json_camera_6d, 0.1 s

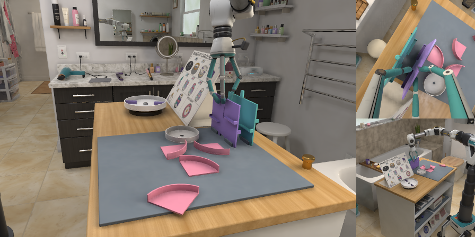R 153 -62 860, 4 99 13, -95 7 -29, 25, tips 0 -19 199, 17 9 199, -17 10 199. Base. Camera 1219, 3 -95 -32
{"arm": {"position": [0.153, -0.062, 0.860], "rotation": [0.297, 0.112, -0.948, -0.954, 0.074, -0.290], "gripper": 0.025, "thumb": [0.000, -0.019, 0.199], "index": [0.017, 0.009, 0.199], "middle": [-0.017, 0.010, 0.199]}, "base": [0.000, 0.000, 0.000]}

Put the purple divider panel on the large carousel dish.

{"arm": {"position": [0.153, -0.058, 0.861], "rotation": [0.297, 0.113, -0.948, -0.954, 0.075, -0.290], "gripper": 0.026, "thumb": [0.000, -0.019, 0.200], "index": [0.017, 0.009, 0.200], "middle": [-0.017, 0.010, 0.200]}, "base": [0.000, 0.000, 0.000]}
